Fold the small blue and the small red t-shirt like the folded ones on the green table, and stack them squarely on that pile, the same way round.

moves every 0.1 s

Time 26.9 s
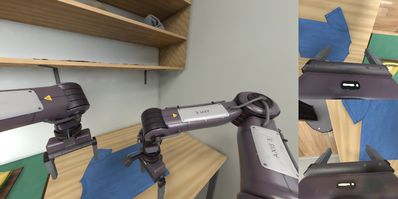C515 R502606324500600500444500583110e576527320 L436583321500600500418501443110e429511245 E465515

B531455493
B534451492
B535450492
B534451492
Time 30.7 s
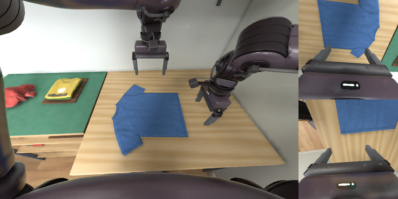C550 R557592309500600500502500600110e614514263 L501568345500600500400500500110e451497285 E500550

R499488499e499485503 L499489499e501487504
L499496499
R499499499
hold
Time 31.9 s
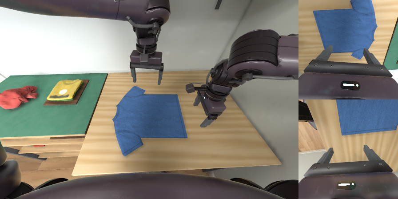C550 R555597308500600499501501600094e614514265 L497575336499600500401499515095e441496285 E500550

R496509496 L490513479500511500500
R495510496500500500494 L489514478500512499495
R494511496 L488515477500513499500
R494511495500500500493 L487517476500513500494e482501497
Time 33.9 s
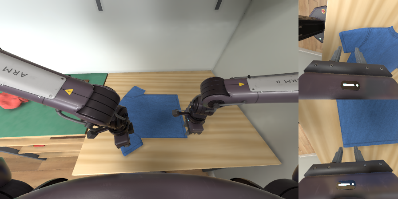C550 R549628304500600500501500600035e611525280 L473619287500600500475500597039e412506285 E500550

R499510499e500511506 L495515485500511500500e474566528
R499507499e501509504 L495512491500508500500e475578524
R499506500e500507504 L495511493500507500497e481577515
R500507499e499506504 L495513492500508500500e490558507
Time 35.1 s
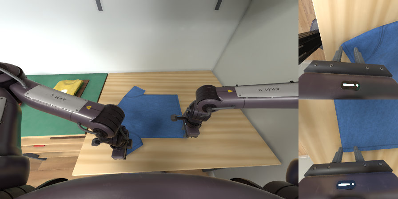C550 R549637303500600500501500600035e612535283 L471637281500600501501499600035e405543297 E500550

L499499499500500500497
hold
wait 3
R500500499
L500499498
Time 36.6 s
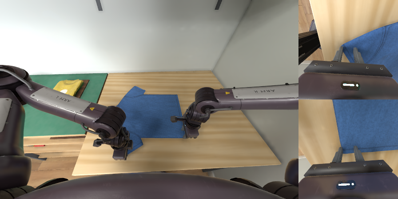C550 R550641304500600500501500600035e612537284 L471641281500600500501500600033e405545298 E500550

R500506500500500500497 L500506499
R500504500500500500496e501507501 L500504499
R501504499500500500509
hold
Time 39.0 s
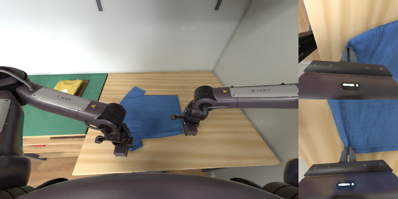C550 R550641307500600500501500600005e611539285 L471641285500600500501500600005e404545298 E500550

hold
hold
R500500500499500500500 L499496502
R500498501497500500500 L499490504499500500500
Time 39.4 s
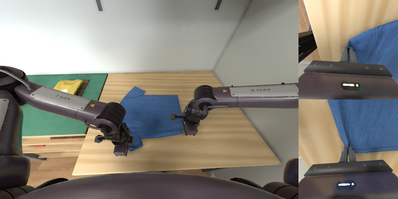C550 R550641307500600499501501600004e611538285 L471640285500600500501500600005e404545297 E500550

R500496501497500500500 L500486504498500500500e498488497
R500493501497500500500 L500484505498500500500e501481497
R500492501497500500500 L500482506498500500500e499477495
R500492501496500500500 L500481508498500500500e497481494
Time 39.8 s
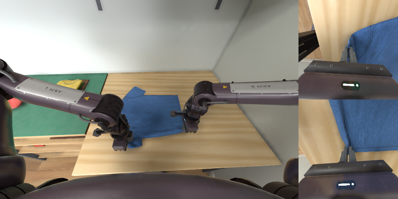C550 R550638308500600494501506600004e610537285 L471632288500600496501504600005e403537295 E500550

R499492502496500500500 L500480511497500500500e497484494
R499491504496500500500 L500479514497500500500e499481494
R500492504495500500500 L500480517497500500500e503481495
R500491505495500500500 L499481519497500500500e502484495
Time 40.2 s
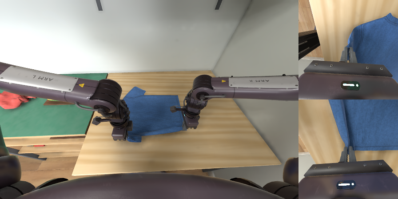C550 R550635310500599487501513599004e609536286 L471624295500600491501509600005e403529293 E500550

R500491506495500500500 L500481521497500500500e504485496
R500492506494500500500 L500482524497500500500e508482497
R499493507494500500500 L500485527497500501500e510483500
R500493508495500500500 L500487529497500500500
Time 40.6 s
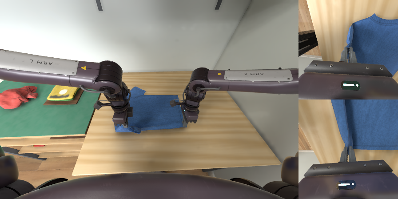C550 R550631313500598478501522598004e606534289 L471616307500599487501513599005e405521291 E500550

R500495508494500500500 L500490529496500500500
R499495508494500500500 L500493530497500500500
R499497508494500500500e484495511 L500497531497500500500
R500498508495500500500e483495511 L499500531497500500500
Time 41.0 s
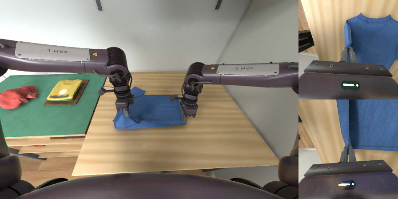C550 R550630317500595469501531595004e601532292 L471614320500598481501519598005e411521294 E500550

R500499508495500500500e482495511 L499503530497500501500
R500500507494500500500e481495511 L500506529497500500500
R500501507495500500500e482500511 L501510527497500500500
R499502507495500500500 L500512525497500500500
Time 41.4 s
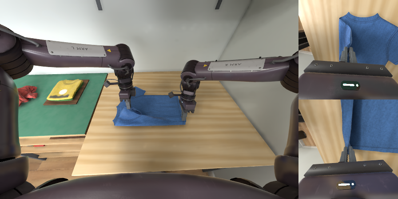C550 R550630321500592462501538592004e594531296 L471617333500597475501525597005e421522299 E500550

R500503505495500500500 L500513522497500500500
R500504504495500500500e482501510 L500515519498500500500
R499505503495500500500e480500510 L500517516498500500500
R499504504496500500500e481501509 L499517514498500500500
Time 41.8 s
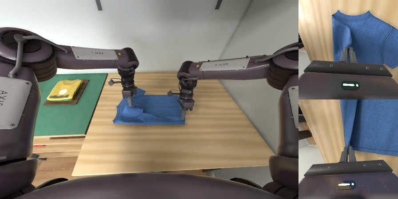C550 R549632323499589455500545589004e587531300 L471625342500596471501529596005e430528303 E500550

R500504503496500500500 L499517512498500500500
R500505502496500500500 L500516509498500500500
R499505501497500500500 L500516506498500500500
R499505500497500499500 L500515505498500500500
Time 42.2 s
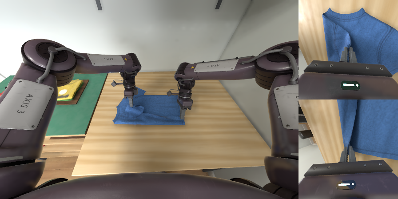C550 R549635325499587450501550587004e582533302 L471632346500595467501533595005e438534306 E500550

R500504500497500500500 L500513503
R500503499497500500500 L499511502499500500500
L499506500
R500500499
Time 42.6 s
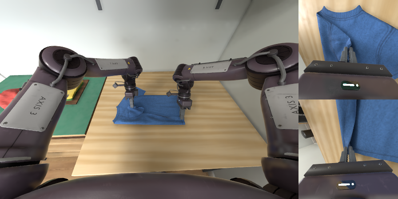C550 R550636325500585447501553585004e578535304 L471636348500594466501534594005e442538307 E500550

hold
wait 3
L499500498
L498500498
hold
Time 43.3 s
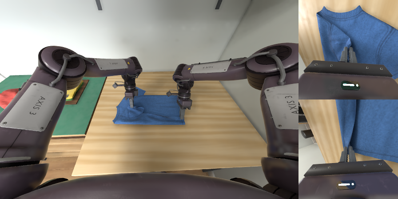C550 R550636325500585447501553585004e578535304 L471636348500594466501534594005e441538307 E500550

hold
hold
R499499498500500500513 L500500498500499500512
hold
L499499498500500500500
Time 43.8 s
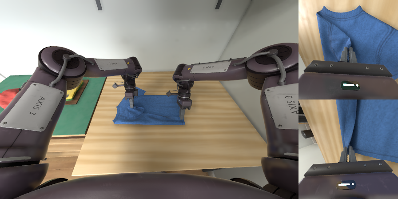C550 R549636325500585447501553585011e578535304 L471636348500594466500534594005e441538307 E500550

hold
hold
hold
hold
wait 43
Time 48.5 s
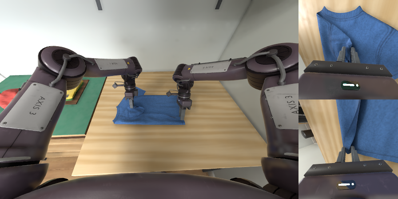C550 R549636325500585447501553585017e578535304 L471636348500594466501534594017e441538307 E500550

R500500500502500500527 L499500500501500500527
R500500503506500500500 L499499502504500500500
R501499505509500500500 L500499504506500500500
R500499505509500500500 L500499505506500500500
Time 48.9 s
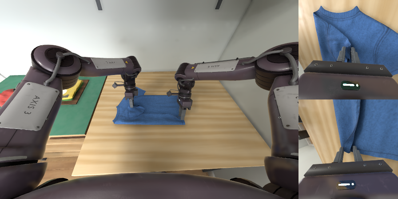C550 R550636327500589455501545589037e582534302 L471636350500596472500528596018e439537307 E500550

R500500505509500500500 L499499505506500500500
R499499506509500500500 L500499505506500500500
R499499507509500500500 L500499506506500500500
R500499507508500500500 L499499509506500500500
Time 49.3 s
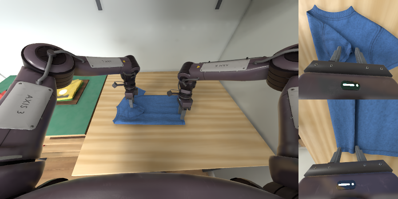C550 R550636330500595467501533595044e588532300 L471636353499598480500520598044e435536307 E500550

R500499508507500500500 L500499511506500500500
R500499509508500500500 L500499512507500499500
R500499510509500500500 L500498511507500499500
R499499511509500500500 L499497510506500500500
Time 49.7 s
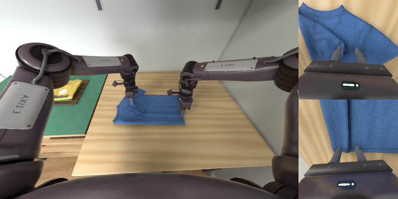C550 R550636335500598479501521598044e591531298 L471636358500600490501510600044e433536306 E500550

R499495512509500499497 L499494508505500500497
R500490512508500500500 L500488507504500500500
R500483512508500500500 L500482507504500500496
R500477512508500500496 L500478505504500500500
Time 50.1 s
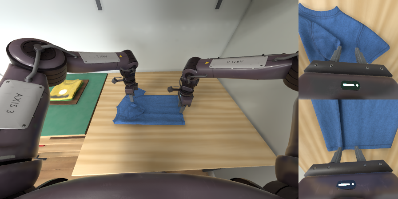C550 R549631341500600492500508600040e594529295 L471630362500600497501503600040e432533305 E500550

R500475511507500500500 L499476504503500500500
R500474510506500500500 L499477502503500500500
R499480507505500500500 L499483501
L499491500
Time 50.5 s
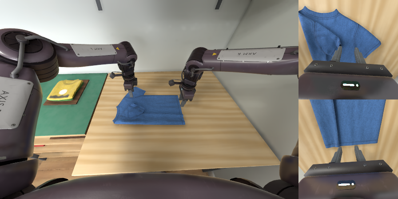C550 R550622345500600500501500600040e596525292 L471622364500600500501500600040e431528304 E500550

R500498500
hold
hold
B503499500
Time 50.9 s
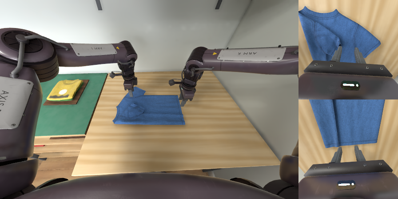C550 R550621345500600500501500600040e596524292 L471621364500600500501500600040e431528304 E500550

B511497500
B521493500
B530490499
B535488499
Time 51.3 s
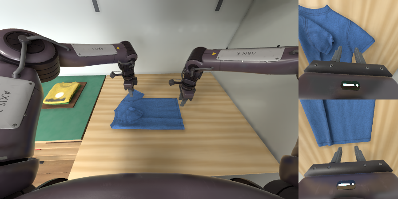C550 R550621346500600500501500600040e595525292 L471621365500600500500500600040e431528303 E500550

B536488500
B532489500
B524492500
B513496500
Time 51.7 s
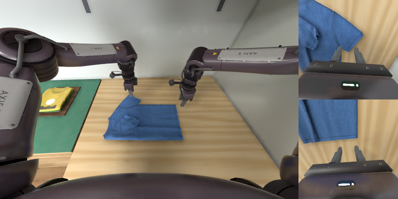C550 R549622344499600500501500600040e595524290 L471622363500600499500501600040e430528301 E500550

hold
hold
hold
hold
